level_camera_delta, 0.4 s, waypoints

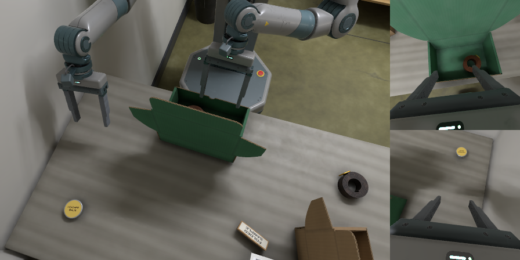R -335 779 357, -7 89 -45, -98 1 17, 90. L 78 752 419, -15 89 -43, -95 -1 31, 109. Base. Camera 1686, 0 92 38, 100 0 0

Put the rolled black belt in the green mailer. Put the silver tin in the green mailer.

R500500500500500500500 L626486519500499499507 B500500500
